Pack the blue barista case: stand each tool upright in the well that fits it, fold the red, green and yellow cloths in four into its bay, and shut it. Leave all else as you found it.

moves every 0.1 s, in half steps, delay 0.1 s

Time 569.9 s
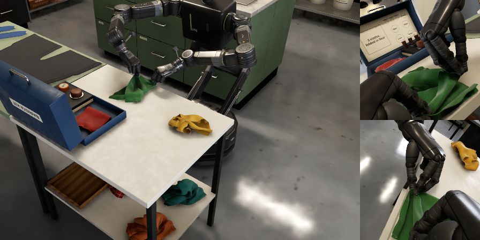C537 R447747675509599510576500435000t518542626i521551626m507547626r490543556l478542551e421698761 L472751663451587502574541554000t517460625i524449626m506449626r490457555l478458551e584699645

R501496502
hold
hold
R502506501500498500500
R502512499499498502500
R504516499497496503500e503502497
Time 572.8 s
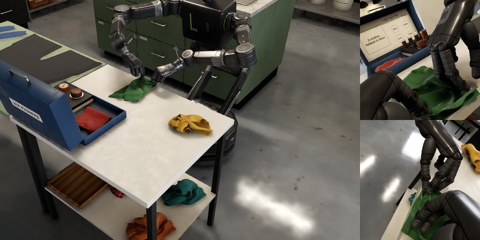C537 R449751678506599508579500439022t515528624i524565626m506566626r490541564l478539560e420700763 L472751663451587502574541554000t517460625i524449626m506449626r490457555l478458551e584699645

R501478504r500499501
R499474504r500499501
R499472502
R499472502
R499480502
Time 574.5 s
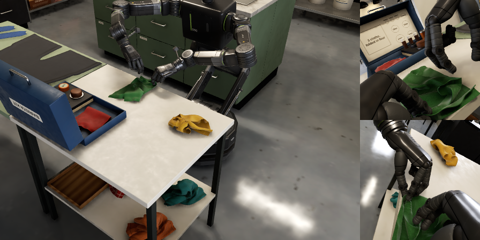C537 R449742678515599501557492418035t515522624i524572626m506572626r490540566l479539560e417696772 L472751663451587502574541554000t517460625i524449626m506449626r490457555l478458551e584699645

R504488501494538492500
R506490502492538491500
R508496502490538493500
R508500502489538495500
R512500503489538495500
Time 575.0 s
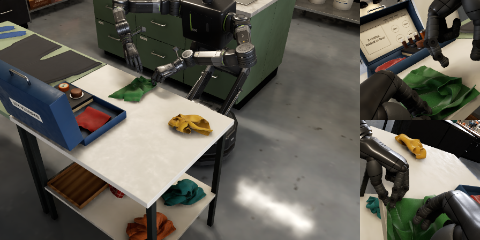C537 R450740677521597489525483405035t515522624i524572626m506572626r490540566l479539560e415693781 L472751663451587502574541554000t517460625i524449626m506449626r490457555l478458551e584699645

R512500503487538494500
R512500503487538494500
R512502501487536494500
R510500501489530495500
R508500500491522495500
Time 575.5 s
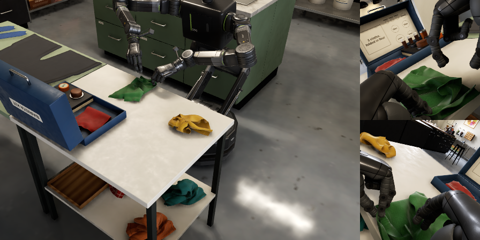C537 R452740677520594472493472404035t515522624i524572626m506572626r490540566l479539560e415693787 L472751663451587502574541554000t517460625i524449626m506449626r490457555l478458551e584699645

R504498501
R502498501498504499500
R502498501500502500500
hold
R502498501
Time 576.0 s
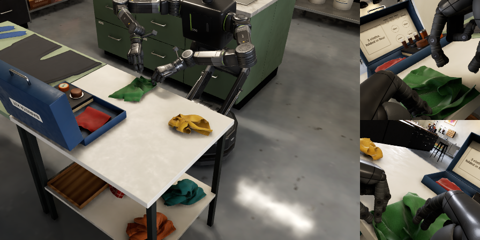C537 R453740677518592466482469407035t515522624i524572626m506572626r490540566l479539560e415697788 L472751663451587502574541554000t517460625i524449626m506449626r490457555l478458551e584699645

R501498498502502501500t500506500i500493500m500494500
R502498494506506500500
R503500488510510501500t500505500m500494499
R503502482515516500500i500497499m500498499
R504504480516518501500t500508498i499495498m500496498r500500498l500500498
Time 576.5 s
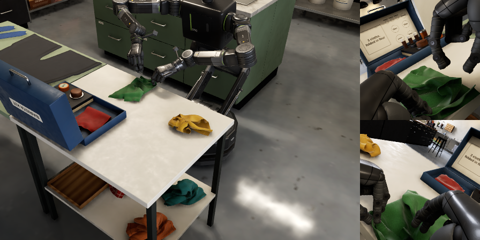C537 R453741676517593469478473406024t515527624i524566626m506566625r490540566l479539560e415696785 L472751663451587502574541554000t517460625i524449626m506449626r490457555l478458551e584699645

R504504478519520499500t500501500i500499500m501500500r500501500l501500500
R504504478518520501500t500505499i500498500m500498500r500500499l500500499e512478445
R504504478518520501500t501508498i499496499m500496499r500500497l501501498
R501504482518518501500t500498501i500502500m500501501r500500501l500500501
R503508484517516499500
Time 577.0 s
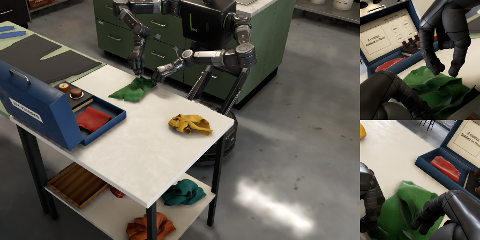C537 R453742670513597481462487408013t515534623i523561625m506562624r490540564l479539558e417692771 L472751663451587502574541554000t517460625i524449626m506449626r490457555l478458551e584699645

R501510488513514500500r500500502
R502514494506510500500
R502516499504506501500
R502518501504504501500
R501518498504504499500
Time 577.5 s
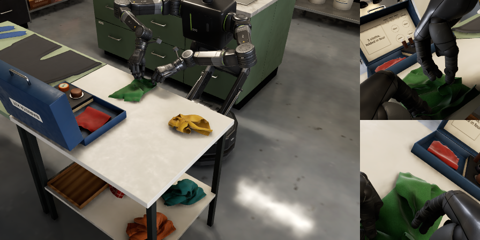C537 R453746668512599490453497412021t515529625i524565625m506565625r490540566l479539560e420692764 L472751663451587502574541554000t517460625i524449626m506449626r490457555l478458551e584699645

R501518498502506499500
R502516499502506499500
R502512501
R500508500502502501500
R499502502
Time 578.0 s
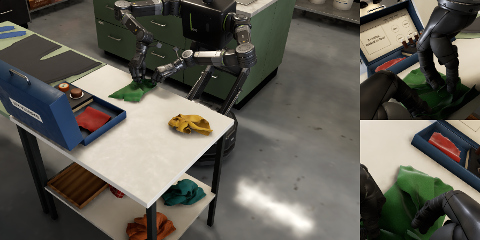C537 R454751667512599492449500414021t515529625i524565625m506565625r490540566l479539560e421694761 L472751663451587502574541554000t517460625i524449626m506449626r490457555l478458551e584699645

hold
hold
hold
R502500501t500506500i500496500m500495500
R501500498
R499500498t500506500i500496501m500494500
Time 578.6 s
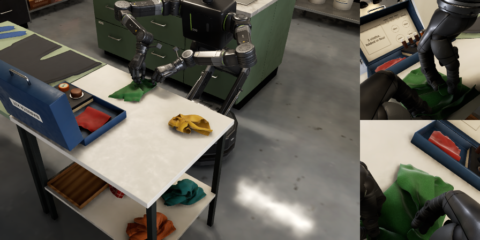C537 R453751667512599493449500414019t515530625i524564625m506564626r490540566l479539560e421694761 L472751663451587502574541554000t517460625i524449626m506449626r490457555l478458551e584699645

R498500499t500506500i500496501m500494500
R500500500t500505500i500495500m500494500
Rt500505499i500492499m500494499
Rt499505500i500493500m500494500
Rt499505500i500494500m500495500
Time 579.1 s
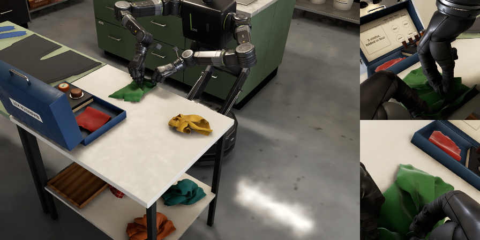C537 R453752667512599493449500414000t516539625i524556626m506554625r490540566l479539560e421694761 L472751663451587502574541554000t517460625i524449626m506449626r490457555l478458551e584699645

Rt500506500i500493499m500494500
hold
Rt500512496i498493497m499493496r500500499l500500499
Rt501521492i496490496m498489493r500500497l501500497
Rt502529489i495486495m498485492
